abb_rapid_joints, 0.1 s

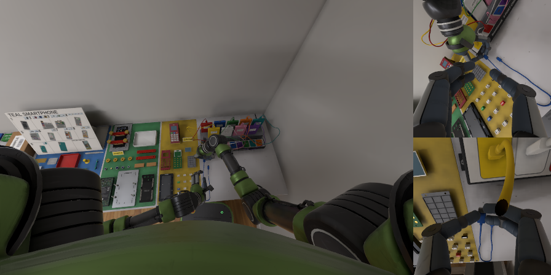R joints -27 5 78 40 -73 100, 433 34 35, -1 0 -100, 13 -99 0, 5, tips 0 -11 129, 12 10 130, -12 11 130. L joints -66 -38 125 -8 -56 88, 286 38 160, 83 -8 -56, -50 -55 -67, 25, tips 0 22 145, 12 -21 147, -12 -20 147. Torso joints 816. Base. Head 3 62. Camera 96 4 953, 47 2 -88, 5 -100 0
T_ROB_R: MoveAbsJ [-26.6,5.4,77.5,40.0,-72.9,100.4], vmax, fine, tool0;
T_ROB_R: g_MoveTo 5.0;
T_ROB_R: Set_thumb [0.0,-11.5,128.6];
T_ROB_R: Set_index [11.5,9.9,129.6];
T_ROB_R: Set_middle [-11.5,11.3,130.4];
T_ROB_L: MoveAbsJ [-65.9,-38.1,124.7,-7.8,-56.2,87.9], vmax, fine, tool0;
T_ROB_L: g_MoveTo 25.5;
T_ROB_L: Set_thumb [0.0,22.1,145.3];
T_ROB_L: Set_index [11.5,-20.6,146.7];
T_ROB_L: Set_middle [-11.5,-20.3,146.6];
Set_torso [815.8];
Set_base [0.0,0.0,0.0];
Set_head [2.8,61.9];

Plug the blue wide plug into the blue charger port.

T_ROB_R: MoveAbsJ [-25.5,5.4,80.9,42.9,-80.3,107.8], vmax, fine, tool0;
T_ROB_R: g_MoveTo 2.2;
T_ROB_R: Set_thumb [0.0,-9.6,127.3];
T_ROB_R: Set_index [11.5,10.3,129.6];
T_ROB_R: Set_middle [-11.5,8.9,129.1];
T_ROB_L: MoveAbsJ [-65.8,-38.1,124.7,-7.7,-56.2,87.8], vmax, fine, tool0;
T_ROB_L: g_MoveTo 26.0;
T_ROB_L: Set_thumb [0.0,22.4,145.7];
T_ROB_L: Set_index [11.5,-20.9,146.8];
T_ROB_L: Set_middle [-11.5,-20.7,146.7];
Set_base [0.0,-0.1,0.0];
Set_head [2.7,61.8];
